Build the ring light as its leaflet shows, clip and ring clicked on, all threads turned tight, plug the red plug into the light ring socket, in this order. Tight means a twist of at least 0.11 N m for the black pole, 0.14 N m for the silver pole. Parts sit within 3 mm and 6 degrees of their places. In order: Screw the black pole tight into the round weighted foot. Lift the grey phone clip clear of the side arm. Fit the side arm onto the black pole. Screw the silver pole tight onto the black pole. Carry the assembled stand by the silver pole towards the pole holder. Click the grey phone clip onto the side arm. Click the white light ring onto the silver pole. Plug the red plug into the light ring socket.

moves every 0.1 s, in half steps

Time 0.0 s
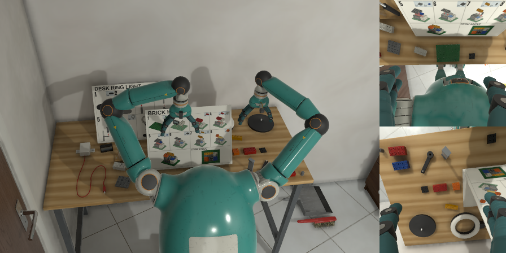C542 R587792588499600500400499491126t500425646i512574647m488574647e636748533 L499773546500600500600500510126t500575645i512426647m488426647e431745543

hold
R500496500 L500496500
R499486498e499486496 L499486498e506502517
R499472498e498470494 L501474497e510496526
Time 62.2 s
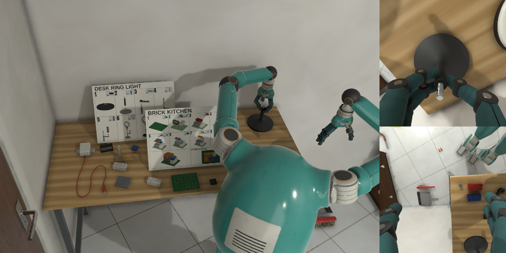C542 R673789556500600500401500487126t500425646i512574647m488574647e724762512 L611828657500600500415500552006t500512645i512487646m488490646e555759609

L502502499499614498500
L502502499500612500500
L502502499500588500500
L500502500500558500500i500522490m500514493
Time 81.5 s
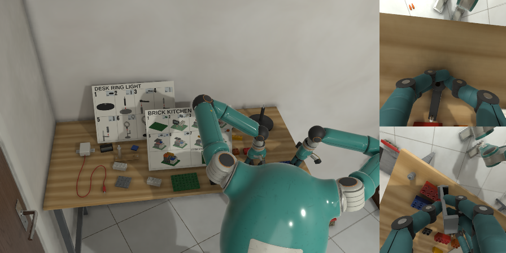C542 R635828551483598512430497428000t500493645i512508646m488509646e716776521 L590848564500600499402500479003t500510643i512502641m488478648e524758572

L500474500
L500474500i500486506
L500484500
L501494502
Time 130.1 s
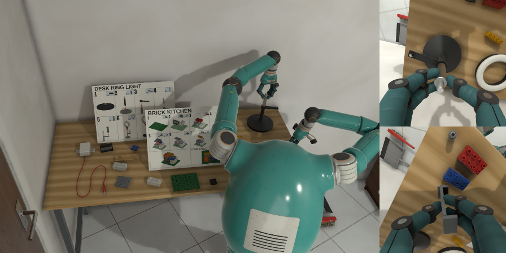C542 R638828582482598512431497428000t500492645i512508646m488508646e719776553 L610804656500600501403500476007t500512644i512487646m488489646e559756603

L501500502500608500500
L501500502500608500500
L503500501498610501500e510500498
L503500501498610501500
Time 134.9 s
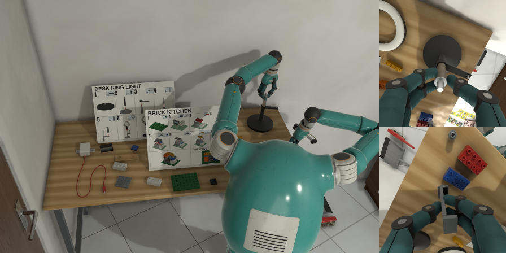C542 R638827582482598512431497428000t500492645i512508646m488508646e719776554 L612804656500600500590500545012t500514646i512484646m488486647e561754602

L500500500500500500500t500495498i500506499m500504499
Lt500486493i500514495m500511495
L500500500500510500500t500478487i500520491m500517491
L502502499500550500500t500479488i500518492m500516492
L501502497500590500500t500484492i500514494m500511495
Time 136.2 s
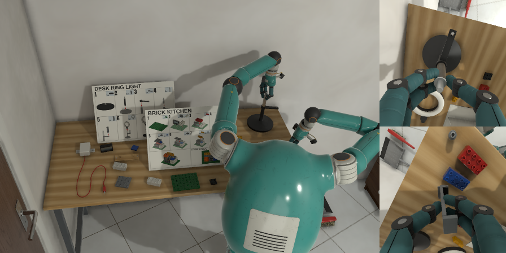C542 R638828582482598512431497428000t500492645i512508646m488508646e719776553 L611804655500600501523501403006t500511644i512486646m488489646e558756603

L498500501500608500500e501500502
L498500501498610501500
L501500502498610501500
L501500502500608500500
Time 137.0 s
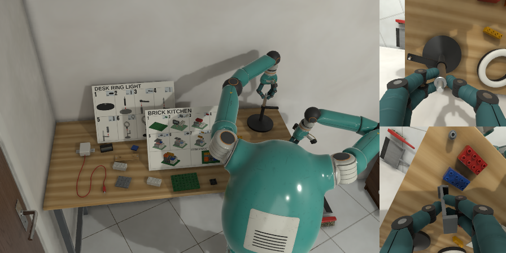C542 R638828582482598512431497428000t500492645i512508646m488508646e719776553 L610804656500600500403500475006t500511644i512486646m488489645e558757603

L501500502500608500500e507500502
L503500501500610500500
L503500501500610500500
L503500501500608500500e509498501
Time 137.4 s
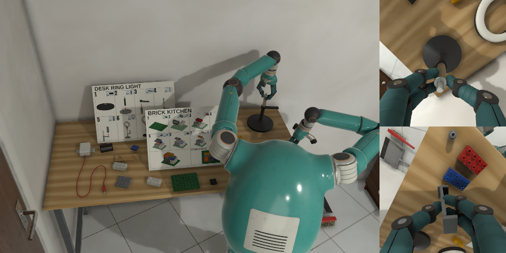C542 R638828582482598512431497428000t500492645i512508646m488508646e719776553 L610805656500600501423500563006t500511644i512486646m488489645e559758603

L504500500500608500500
L504500499500610500500
L504500499500610500500
L504500499500608500500t500484492i500514494m500511495
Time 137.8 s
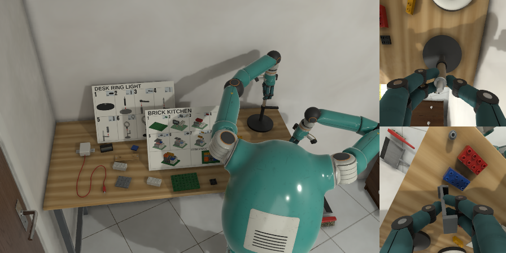C542 R638828582482598512431497428000t500492645i512508646m488508646e719776554 L611805656500600500494500600006t500511644i512486646m488489645e560758603

L504498499500608500500t500495498i500504499m500503499e504496499
L502498499500598500500t500501500i500499500m500499500
L502498499500558500500t500502500i500498500m500498500
L500498500500520500500t500503500i500497500m500497500
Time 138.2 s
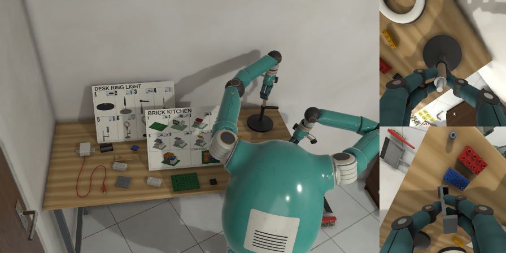C542 R638828582482598512431497428000t500492645i512508646m488508646e719776554 L612804656500600500556500583011t500514645i512484646m488487646e561758603

hold
Lm500498500
Lm500498500
Li500501500m500499500
L498500501500470500500
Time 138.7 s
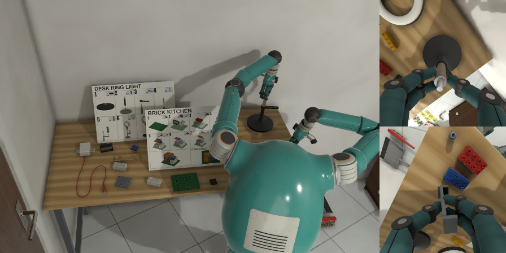C542 R638828582482598512431497428000t500492645i512508646m488508646e719776554 L612804656500600500558500582015t500516645i512482646m488484646e561758603

L498500501500424500500t500502500i500501500m500499500
L498502501500396500500t500503500i500499500m500498500e495494498
L497502499500388500500
L497498499501388502500
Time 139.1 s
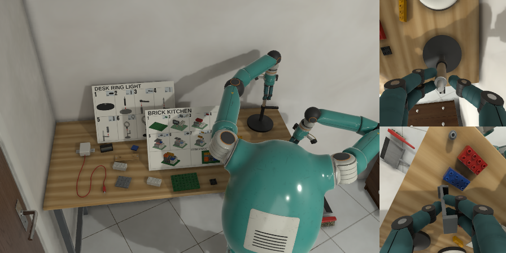C542 R638827582482598512431497428000t500492645i512508646m488508646e719776553 L611804656500600500492500600018t500518645i512483646m488483646e560757603

L497502499501388502500t500501501m500499501
L497500499500388500500
L497500499500386500500e493494498
L499500496500386500500
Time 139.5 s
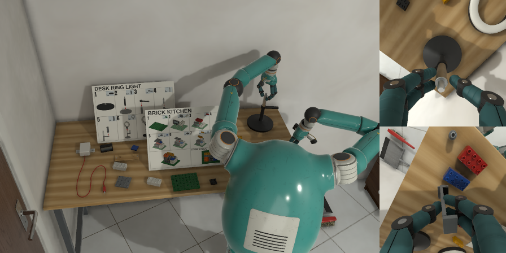C542 R638828582482598512431497428000t500492645i512508646m488508646e719776553 L610804656500600500419500559020t500519646i512482646m488482647e559757603

L499498496500388500500
L499500498500388500500
L499500498500386500500
L501500497500388500500e500492500
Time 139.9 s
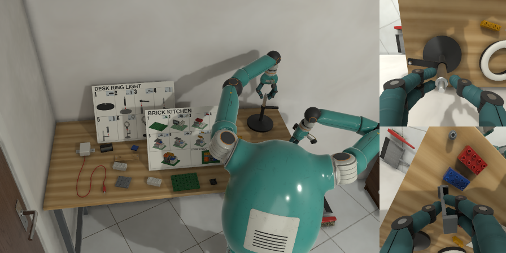C542 R638828582482598512431497428000t500492645i512508646m488508646e719776553 L610804656500600500401500489020t500519646i512482646m488482647e558757603

L501500497501388502500
L503500497501388502500
L503502497500388500500
L502500499500388500500e502494499
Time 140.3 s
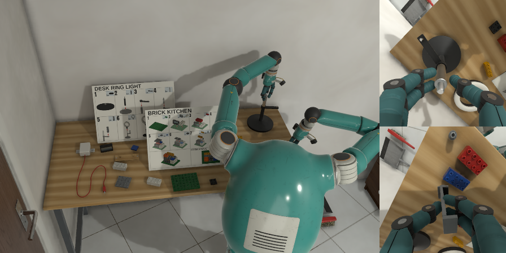C542 R638828582482598512431497428000t500492645i512508646m488508646e719776553 L611804655500600500453500412020t500519646i512482646m488482647e559756603

L503500501500388500500
L503500501500388500500
L503500501500386500500
L503500501501386502500e505492496
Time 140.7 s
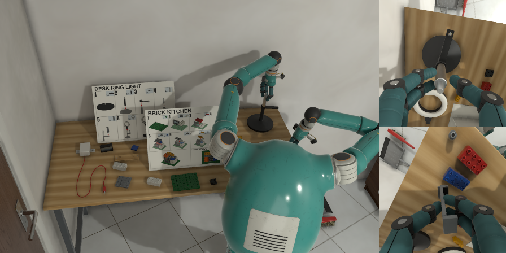C542 R638828582482598512431497428000t500492645i512508646m488508646e719776554 L611804655500600500536500407020t500519646i512482646m488482647e559756603

L503500501501388502500t500499500m500501500
L503498501503388501500t500495500i500504500m500505500
L501500502500388500500
L501500502500418500500t500495500i500504500m500506500
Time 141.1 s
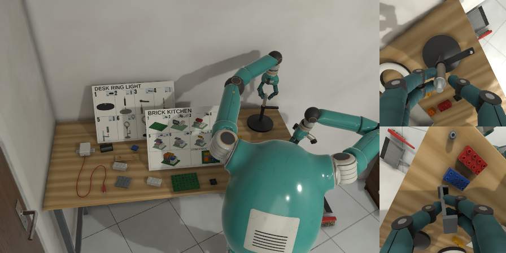C542 R638828582482598512431497428000t500492645i512508646m488508646e719776553 L612804655500600500594500466014t500516646i512484646m488484647e560755602

L500502500500464500500t500495500i500504501m500501500
Lt500495500i500499500
Lt500494497i500504498m500507497
Lt500485492i500512495m500515494
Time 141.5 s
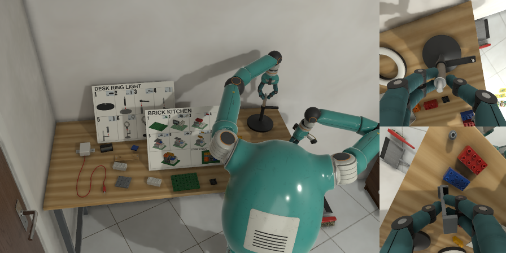C542 R638828582482598512431497428000t500492645i512508646m488508646e719776553 L612804655500600500598500481010t500512646i512485647m488485647e560755602

L500502500500530500500t500479488i500518492m500521491
L499504498500576500500e495494498
L499504498500604500500t500479489
L499502498499612498500i500517493m500520492
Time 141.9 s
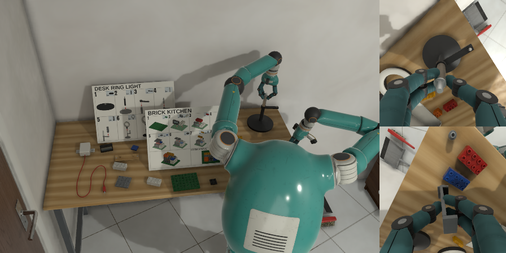C542 R638827582482598512431497428000t500492645i512508646m488508646e719776553 L612805655500600501578501438007t500511645i512487646m488487646e560755602

L497502499499612498500t500477487i500518492m500521491
L497502499500612500500
L498502501500614500500
L498502501499614498500e496498501
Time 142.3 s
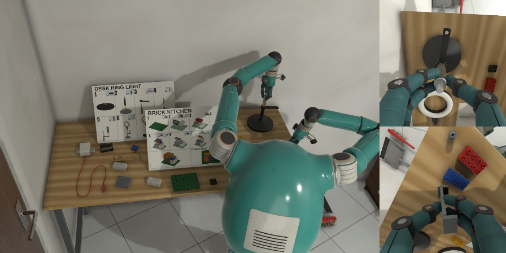C542 R638828582482598512431497428000t500492645i512508646m488508646e719776553 L611805655500600501504501400007t500511645i512488645m488487646e559756603

L498502501497612499500
L499502503500614500500
L499502503500614500500
L501502502500612500500
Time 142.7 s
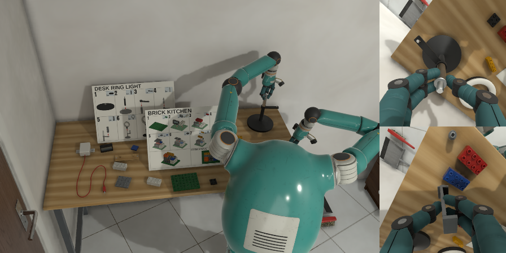C542 R638828582482598512431497428000t500492645i512508646m488508646e719776553 L610805655500600501427500432006t500511645i512488645m488488646e558757603

L501502504498612501500
L501502504497614499500e506500500
L503502503499614498500
L503502503500614500500
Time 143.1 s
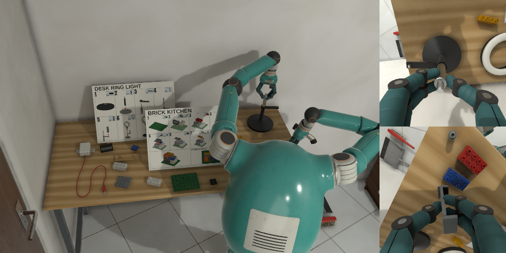C542 R638828582482598512431497428000t500492645i512508646m488508646e719776554 L610805656500600500401500510006t500512645i512488645m488488646e558757603

L503502503500614500500
L505502502500612500500e508500499
L504502500500612500500
L504502500500614500500
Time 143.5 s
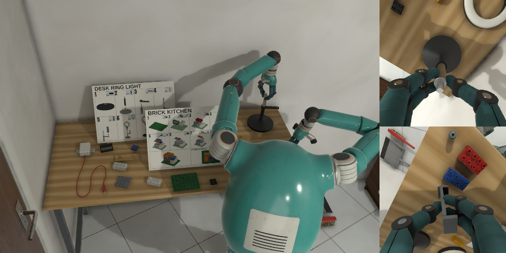C542 R638827582482598512431497428000t500492645i512508646m488508646e719776553 L611805656500600501442499582006t500512645i512487646m488490646e560758603

R500500500 L498500501500466500500i500520491m500517492
hold
hold
hold
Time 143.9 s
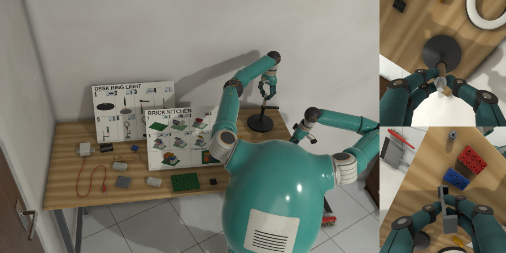C542 R638827582482598512431497428000t500492645i512508646m488508646e719776553 L611805656500600501431500572006t500511645i512486646m488490646e560759603

hold
L497502499t500471481i500525487m500520489
L497506499t500469480i500527486m500522488
L500510500
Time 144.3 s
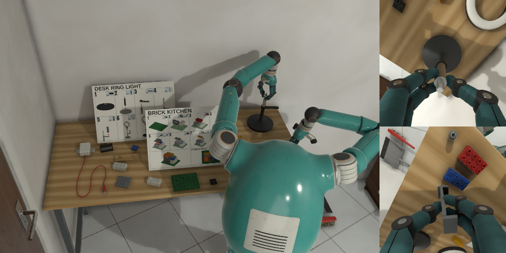C542 R638827582482598512431497428000t500492645i512508646m488508646e719776554 L610805656500600501431500572005t500511644i512487646m488491646e559759603

L500510500500506500500
L500510500500512500500
L500508500499514503500
L499508498499512503500
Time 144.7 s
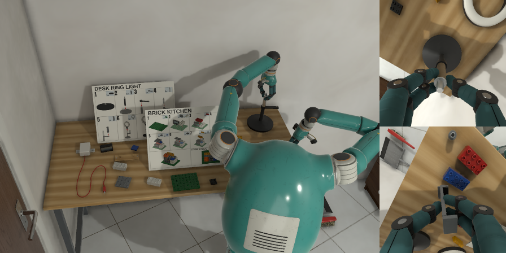C542 R638828582482598512431497428000t500492645i512508646m488508646e719776553 L610805657500600501436500577005t500511644i512486646m488491646e560759603

L499508498500512500500
L499508498500512500500
hold
hold
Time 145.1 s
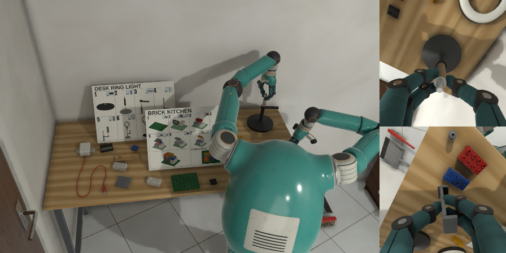C542 R638827582482598512431497428000t500492645i512508646m488508646e719776554 L611805657501600501441499581005t500511644i512486646m488491645e559759603

hold
Li500528486m500520490
Rt500527483m500478489
L499506498498508501500
L499508498498514501500
L499508498501516502500
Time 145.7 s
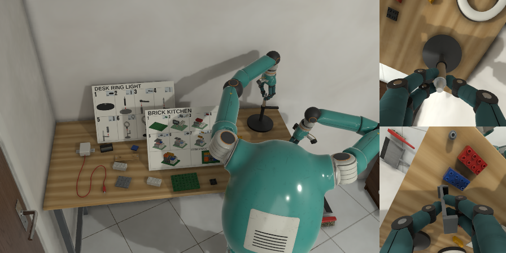C542 R638827582482598512431497428000t500493645i512508646m488508646e719776554 L611805657501600501446500584005t500511644i512486646m488491645e559759603

L499508498501516502500
L499508498498512501500
hold
hold
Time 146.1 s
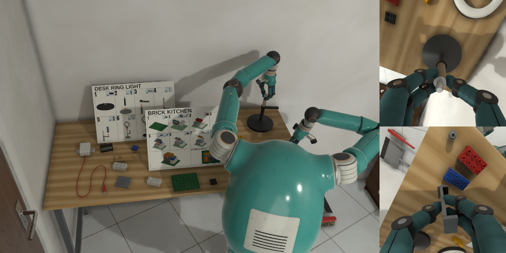C542 R638827582482598512431497428000t500493645i512508646m488508646e719776554 L611805657501600501450500587005t500511644i512486646m488491645e559759603

R509488495 L500494500
R517474489 L499476503
R528460483500496500500 L502452499
R536448477500490500500 L505432490
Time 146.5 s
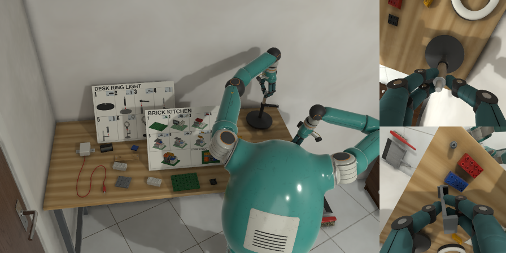C542 R643821579482598512432497426000t500493645i512508646m488508646e722772550 L611799657500600500451500587005t500511644i512486646m488491646e561757603

R545438472500478500500 L509426469503502501500i500529485m500521489
R549434471498466501500 L514432447
R552432467498458501500 L517444433
R554432467498456501500 L520456428498500501500e477476496
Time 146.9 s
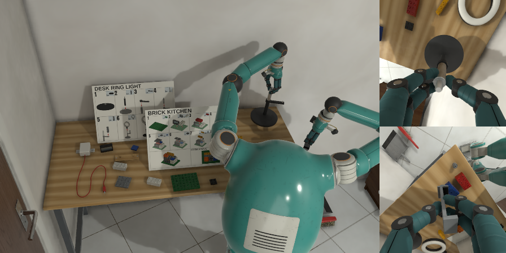C542 R654806573479598507454497411000t500493645i512508646m488508646e730764537 L614786645500600501452499588005t500511644i512486646m488491646e558750602

R556434468498454501500 L522464423e481476495
R556438468497454499500 L523470420e482470492
R555442466497458499500 L523470420e488466490
R555446466498466501500 L521472421e493462488
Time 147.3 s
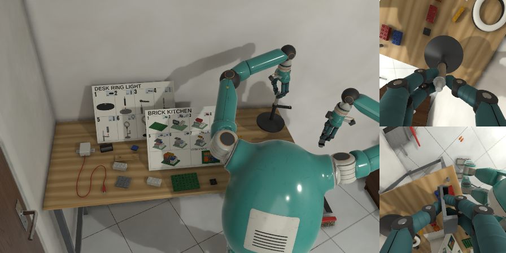C542 R666792565478598500485497401000t500493645i512508646m488508646e735757524 L619780628500600501452499588005t500511644i512486646m488491646e554744600

R549452471500478500500 L521470421e497458486
R539462474499488498500 L521470421498500501500
R530472482499494498500 L522466423e509468484
R521482488 L522468423t500470481i500530483
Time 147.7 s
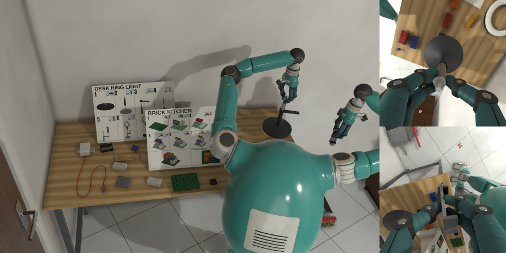C542 R674785561479598498493497400000t500493645i512508646m488508646e737753513 L624775612500600500452499588005t500511644i512486646m488491646e554736597

R512488493 L520464424
L520456424500500500500
L520462428e522466479
L521462432e518454469
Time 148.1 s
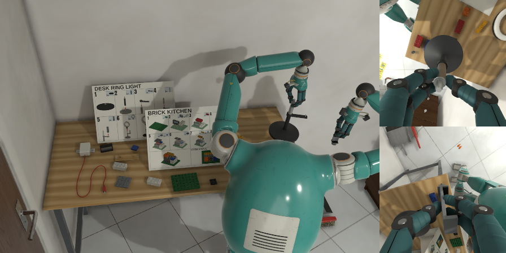C542 R675783560479598498493497400000t500493645i512508646m488508646e737753512 L629766594500600500452499588005t500511644i512486646m488491646e558730593

L518466442e516458470
L514472452499500503500e516476479
L510476464e513482484
L506482476e506488489
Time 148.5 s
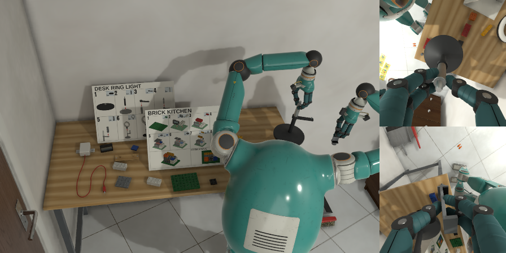C542 R675783560479598498493497400000t500493645i512508646m488508646e737752512 L632762585499600500452499588005t500511644i512486646m488491646e561723588

L502490489e504494494
hold
hold
hold
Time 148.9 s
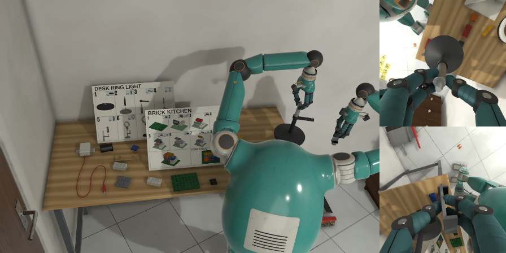C542 R675784560479598498493497400000t500493645i512508646m488508646e737753512 L632761583499600500452500588005t500511644i512486646m488491646e562723588

hold
hold
hold
hold
